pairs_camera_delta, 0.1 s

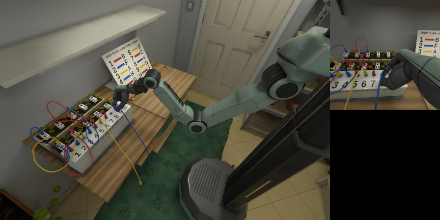R -253 -16 837, -44 84 33, -67 -55 49, 1, tips 19 41 149, 22 68 150, 8 54 76, -13 51 68. Base. Camera 1613, 9 -69 -72

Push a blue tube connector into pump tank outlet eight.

position x=-30 y=-7 z=+11 rotation rx=-0.6 ry=+0.6 rz=+0.0 grip=-1 thumb thumb_x=+2 thumb_y=+14 thumb_z=-4 index index_x=+2 index_y=-14 index_z=-5 middle middle_x=+0 middle_y=+0 middle_z=+0 ring ring_x=+0 ring_y=-1 ring_z=+0 | base forward=+0 left=+0 turn_left=+0.0
